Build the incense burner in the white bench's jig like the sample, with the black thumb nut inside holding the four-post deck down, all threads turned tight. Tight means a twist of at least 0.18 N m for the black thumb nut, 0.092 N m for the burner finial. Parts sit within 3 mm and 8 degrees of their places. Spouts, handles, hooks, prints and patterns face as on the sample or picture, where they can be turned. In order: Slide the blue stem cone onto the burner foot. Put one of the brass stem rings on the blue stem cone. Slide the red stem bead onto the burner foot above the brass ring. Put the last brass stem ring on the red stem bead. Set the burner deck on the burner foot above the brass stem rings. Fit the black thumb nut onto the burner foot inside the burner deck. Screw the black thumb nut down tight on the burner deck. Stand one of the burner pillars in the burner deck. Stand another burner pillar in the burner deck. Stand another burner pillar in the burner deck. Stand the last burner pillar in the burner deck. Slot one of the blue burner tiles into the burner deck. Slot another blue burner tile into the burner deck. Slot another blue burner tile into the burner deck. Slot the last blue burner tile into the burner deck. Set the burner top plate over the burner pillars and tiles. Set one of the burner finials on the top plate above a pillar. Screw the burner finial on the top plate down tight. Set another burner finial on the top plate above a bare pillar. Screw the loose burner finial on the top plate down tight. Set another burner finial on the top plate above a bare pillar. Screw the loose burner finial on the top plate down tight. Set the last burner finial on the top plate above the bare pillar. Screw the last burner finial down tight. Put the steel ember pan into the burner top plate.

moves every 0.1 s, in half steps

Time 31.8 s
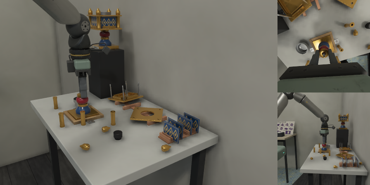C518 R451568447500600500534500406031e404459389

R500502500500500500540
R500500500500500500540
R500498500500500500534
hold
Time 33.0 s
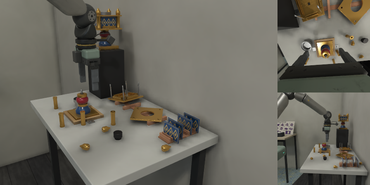C518 R456560453500600500558500419104e407460389

R530480535499462502500
R530482535500462500500
R530482533502462501500
R529482534502462501500
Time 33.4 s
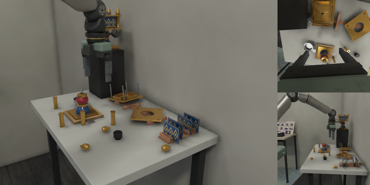C518 R462556460499600500579500439104e413465393

R532482534500462500500
R530482535500462500500
R532486537500464500500
R532488537500464500500
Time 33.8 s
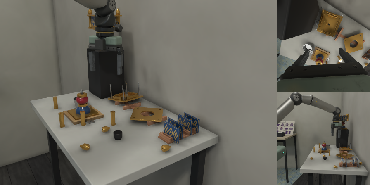C518 R469552468499600499593501464104e419472397

R532492537500462500500
R532496537500462500500
R532504537500462500500
R530512535500462500500
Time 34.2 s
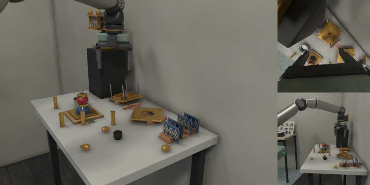C518 R476551476499600498600501492104e425483403

R529522531500462500500
R526530529502462501500
R521538525502462501500
R518542520500464500500
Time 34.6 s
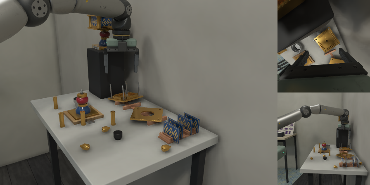C518 R482557483498600499598502522104e431497409

R511546515500464500500
R510548510500462500500
R508548506501462498500
R505548507500464500500
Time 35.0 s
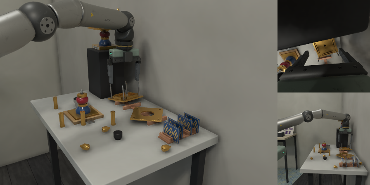C518 R484568485499600498587502549104e433505412

R502542504500466500500
R502540501500472500500
R501530498500478500500
R500522500500486500500
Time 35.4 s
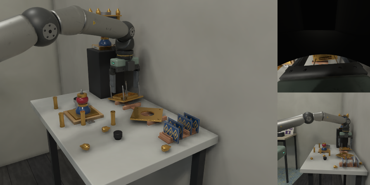C518 R485576485499600498575502566104e434509413

hold
hold
R502500501
hold
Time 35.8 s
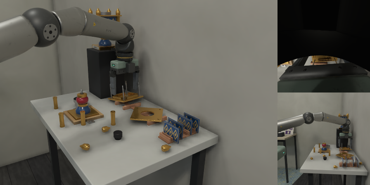C518 R485577486499600498573502568104e434509413

hold
R501510498
R503520497
R504522495
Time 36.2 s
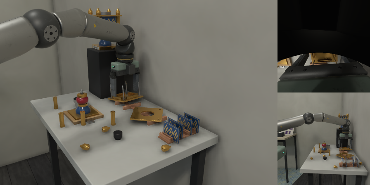C518 R485579485499600498573502568104e434510413

R503516497
R501510498
hold
hold
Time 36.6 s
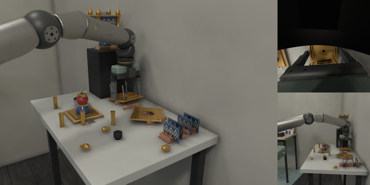C518 R485582485499600498573502568104e435510412

hold
R500500500500502500460
R500500500500502500460
R500500500500500500460
R500500500500500500490
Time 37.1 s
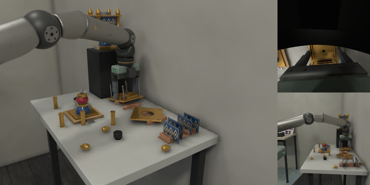C518 R485582485499600498574502568091e435510412

R498488499500500500490
R497470497500500500490
R484452484502502501500
R465444464504504501500
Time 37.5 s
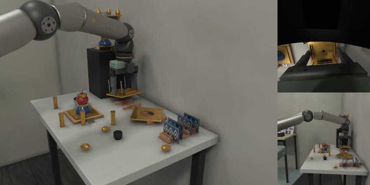C518 R483575482499600498574502567091e434504411

R449440442506506502500
R440442435506506505500e464374434
R437448432506506505500
R436450429506506505500
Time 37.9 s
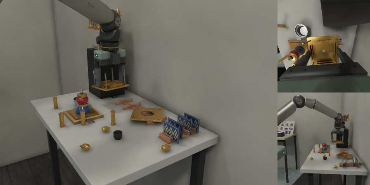C518 R470563468497600504577500563091e427477396

R436452429506506505500
R435454428506506505500
R434464430506506505500
R436480429505506507500
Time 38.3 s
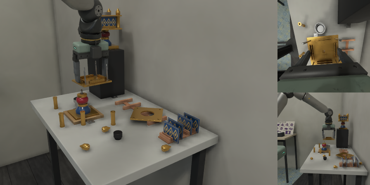C518 R455555453494599510580499560091e416459380

R448502444503506505500
R470522467503504503500
R489528488
hold
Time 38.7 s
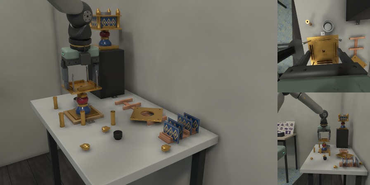C518 R450559446492599512582500558091e412454374

R500502500
hold
hold
R500508500
R500518500
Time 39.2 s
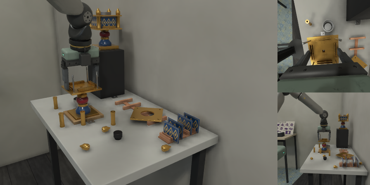C518 R450560446492599512582500558091e413455375

R500524500
R500520500502500501500
R500512500
hold
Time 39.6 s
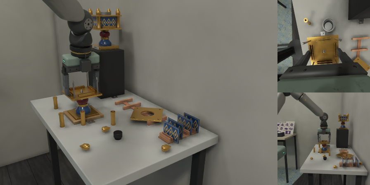C518 R450564446492599512582500558091e414456376

R500500500
hold
R500502500500500500510
R500502500500500500509
hold
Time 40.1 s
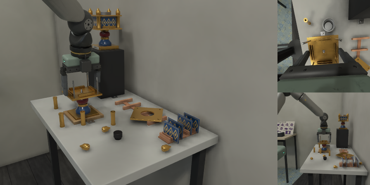C518 R450564446492599512582500558100e414456376

hold
R500498500
R500486500
R500476500
R500482500
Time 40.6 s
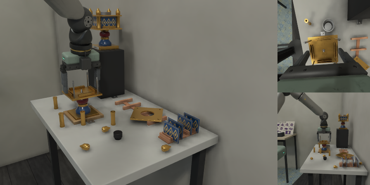C518 R450562446492599512582500558100e413455375

hold
hold
hold
R500478500498494499460
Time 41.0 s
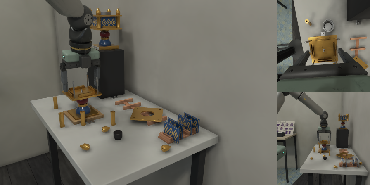C518 R450561446492599512581500558099e413455375

R503454497500488497460
R510432485498480496460
R522424474495474496479
R541448453495470496500
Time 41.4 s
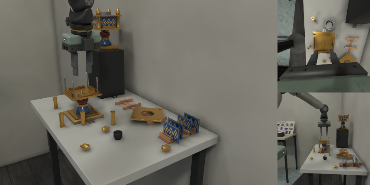C518 R453546442493599509571499571039e410452370

R558486433497468495500
R563526427497470495500
R559552432497470495500
R558566436495468496500
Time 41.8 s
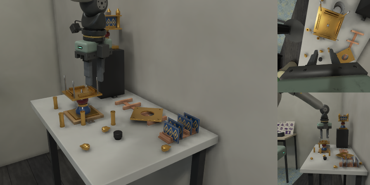C518 R467553427495600505552498585039e414452365

R555568436497468495500
R554570438497470495500
R552572440497470495500
R551572444497470495500
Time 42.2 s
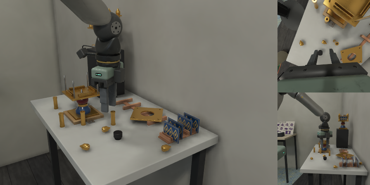C518 R478569414498600502530499595039e423457364

R544566450497474495500
R529554465498480496500
R517540480500488497500
R506520492498494499500
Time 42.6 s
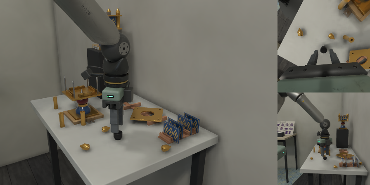C518 R484579407500600500517500599039e431461363

R501506498
hold
hold
R502512501
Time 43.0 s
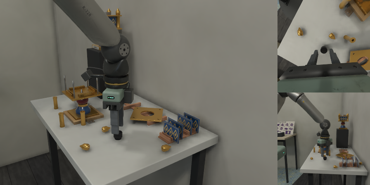C518 R484580407500600500517500599039e432462363

R502524501
R500528500
R498522499
R500512500
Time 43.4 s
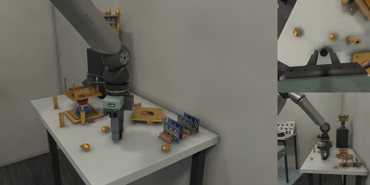C518 R484585407500600500517500599039e434464364

hold
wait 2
R500500500500500500461
hold
hold
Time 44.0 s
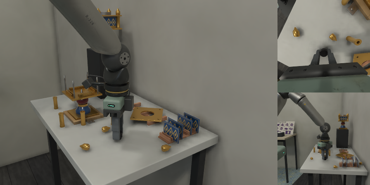C518 R484585407500600500517500599025e434464364

hold
R500488500500498500500
R499468502500492500500
R490446512500484500500e469476493
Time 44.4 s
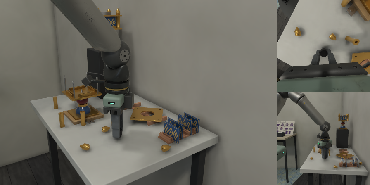C518 R484582407500600500514500599025e433463363

R473430530500474500500
R456428550500466500500
R446436562500462500500
R440446570500462500500
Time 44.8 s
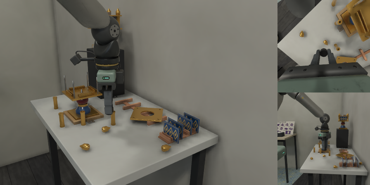C518 R476567417501600500491500600025e424457363

R436454574500462500500
R435462576502462501500
R434468577502464501500
R434474577500464500500
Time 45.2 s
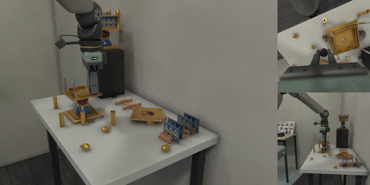C518 R461558433500600500463500593025e419455367

R433482575500464500500
R448500560500470500500
R469518537500482500500
R487522515502490501500
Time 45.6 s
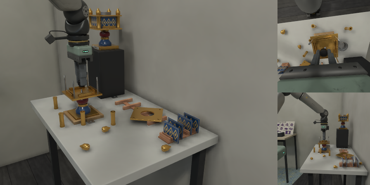C518 R450558446501600500444501583025e418457373

R496512505
R500504500500500500500
hold
hold
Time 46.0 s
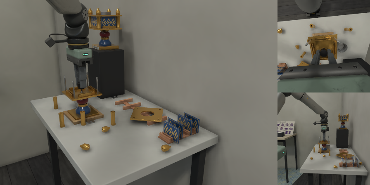C518 R450560447500600500442500582025e419457373

R498506499
R498512499
R500514500
R500514500
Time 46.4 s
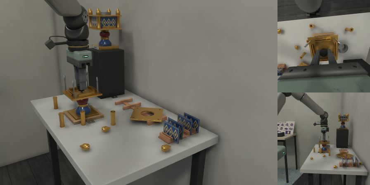C518 R450562447500600500442500582025e420458374

hold
R500502500
hold
hold
R500502500500544500500
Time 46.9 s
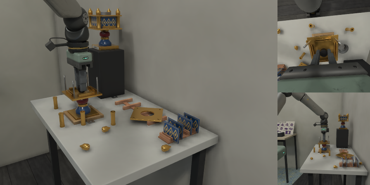C518 R450562447500600500446500584025e420458374

R500502500500590500500
R500502500500606500500
R500502500500608500500
R500502500502608501500
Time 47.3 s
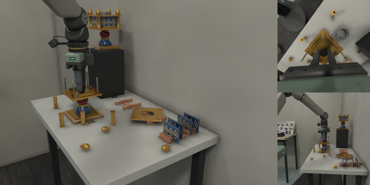C518 R450562447500600500522500598025e415457377

R500502500502608501500
R500502500500608500500
R500502500500608500500
R500502500500608500500
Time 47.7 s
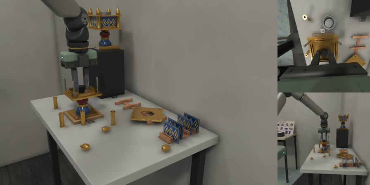C518 R450562447500600500586500551025e411456380

R500502500500608500500
R500502500501606498500e473498517
R500502500501606498500
R500502500500608500500
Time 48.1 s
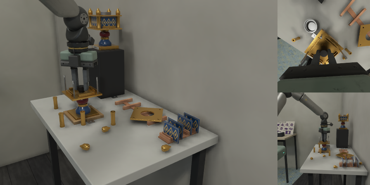C518 R450563447500600500596500472025e406456383

R500502500500608500500
R500502500500606500500
R500502500500608500500
R500504500500608500500
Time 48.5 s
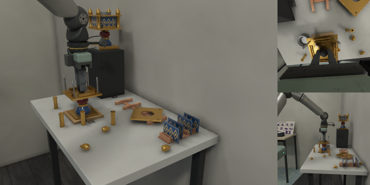C518 R450563447500600500546500411025e402456386

R500504500500608500500
R500504500501606498500
R500504500501606498500
R500504500502608501500
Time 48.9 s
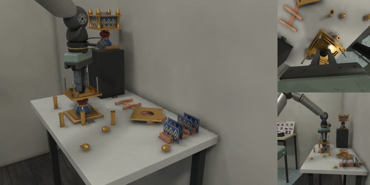C518 R450563447501600500467500406025e397457389

R500504500502608501500
R500504500500606500500e472508521
R500504500500606500500
R500504500501608498500
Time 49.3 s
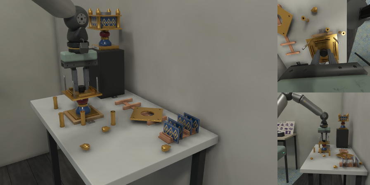C518 R450563447500600500409500459025e392459394

R500504500501608498500
R500504500500608500500
R500504500500608500500
R500504500500606500500
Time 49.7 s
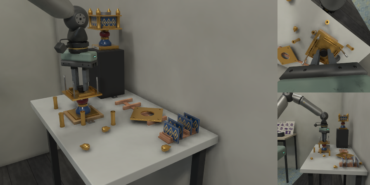C518 R450563447500600500408500538025e387461398

R500504500500598500500
R500504500500562500500
R500504500500522500500
hold
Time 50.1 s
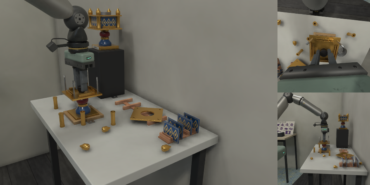C518 R450563447500600500429500570025e384462401

hold
R500500500500500500500
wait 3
R500500500500498500510
hold
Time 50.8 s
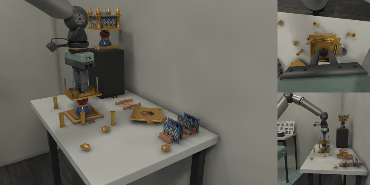C518 R450563447500600500429500570035e384462401

hold
hold
R500500500500484500500
R500502500500442500500
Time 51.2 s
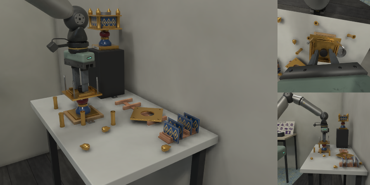C518 R450563447500600500421500562035e384462400

R500504500500408500500
R500502500500394500500
R500500500500392500500
R500498500500394500500
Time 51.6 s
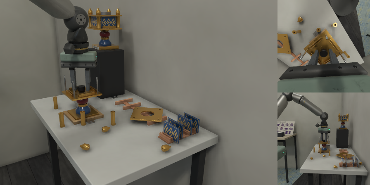C518 R450563447500600500401500487035e389460396

R500500500500394500500
R500500500500392500500
R500500500500392500500
R500500500500394500500
